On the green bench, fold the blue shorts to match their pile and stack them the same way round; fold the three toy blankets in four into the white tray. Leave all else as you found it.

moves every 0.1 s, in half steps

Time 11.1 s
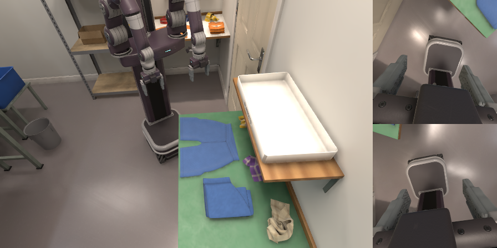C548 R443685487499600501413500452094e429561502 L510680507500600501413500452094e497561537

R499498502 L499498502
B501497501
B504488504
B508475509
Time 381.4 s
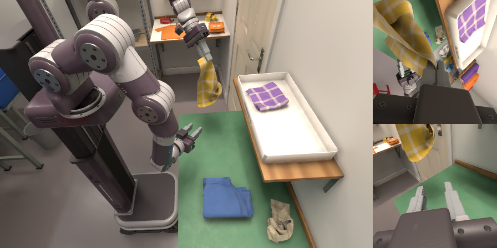C548 R501666395553522582584500445035e475585345 L516612433541573445562434457005e461508460

hold
hold
hold
hold
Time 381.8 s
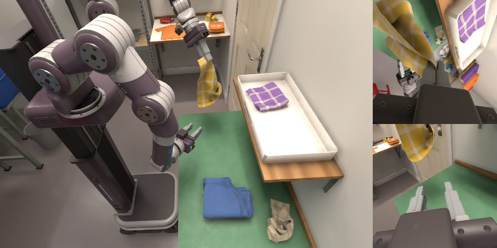C548 R501666395553522582584500445035e475585345 L516612433541573445562434457005e461508460

hold
hold
hold
hold
hold
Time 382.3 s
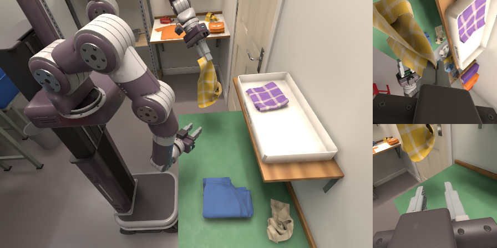C548 R501666395553522582584500445035e475585345 L516612433541573445562434457005e461508460

hold
hold
hold
hold
hold
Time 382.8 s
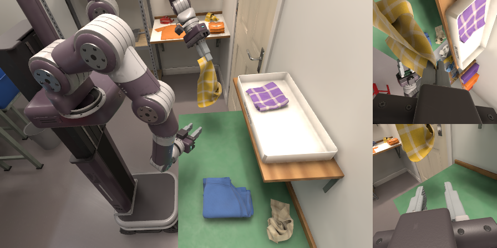C548 R501666395553522582584500445035e475585345 L516612433541573445562434457005e461508460

hold
hold
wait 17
R501496510495500492500 L497498501498492499500
R502494520493502484500 L498498499498486499500
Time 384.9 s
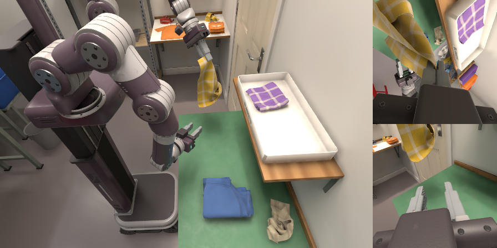C548 R501666395554522581584498445035e476584346 L516612433542573446562433459005e461508460

R504492525492502479500 L497498501500482500500
R504494525492502479500 L496498500500482500500
R504494525491502480500 L496498500500482500500
R504494525491502480500 L498498499500482500500
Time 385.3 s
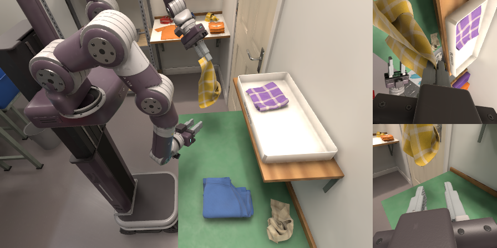C548 R502664401558519579581481445035e475585353 L516612433549573452568433468005e458507458

R505492526492502479500 L498498499500482500500
R504492525492502479500 L498498499500482500500
R504492525492502482500 L498498499501482498500
R504492525492502482500 L497498501500482500500
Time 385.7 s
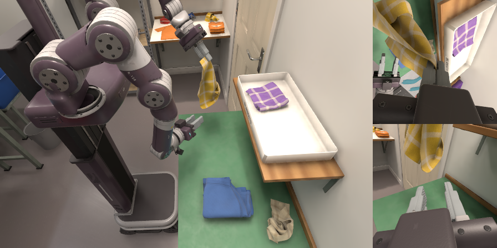C548 R504663407562515577577466445035e474586361 L516612433555573460571433477005e454507455

R505492524492502479500 L496498500498482499500
R505492524492500479500 L496498500500482500500
R504494525491500480500 L498498499500482500500
R504494525491502480500 L498498499500482500500
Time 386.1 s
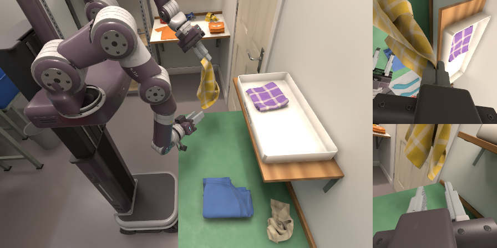C548 R505662411564511576571453448035e473587367 L516612433560573466573433486005e451507453

R504492525492502479500 L497498501500482500500e494496490
R503492523492502482500 L496498500500484500500
R501494514495502488500 L496500500500490500500
hold
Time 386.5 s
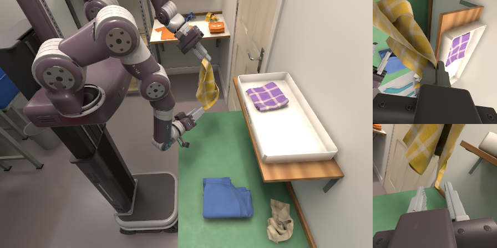C548 R506661416566507575564442449035e471589373 L516612434563573473574433494006e450507451

hold
hold
hold
hold
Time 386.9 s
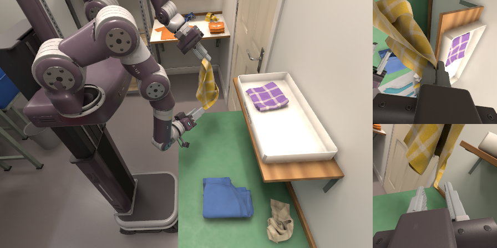C548 R506661416566507575564442449035e471589373 L516612433563573473574433494006e449507451

hold
hold
hold
hold
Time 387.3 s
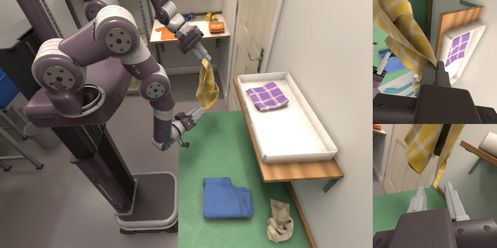C548 R506661416566507575564442449035e471589373 L516612434563573473574433494005e450507451

hold
hold
hold
hold
